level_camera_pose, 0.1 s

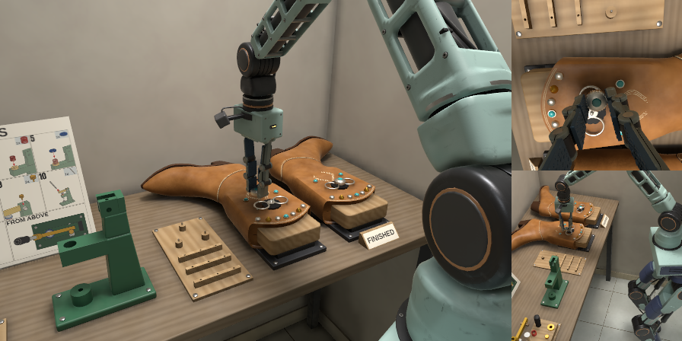R 3 413 816, -1 100 1, -65 -1 76, 26. Base. Camera 1345, 0 42 91, 100 0 0
R501603454499600501435499576026 B500500500

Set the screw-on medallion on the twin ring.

R506604455500600501423499564000
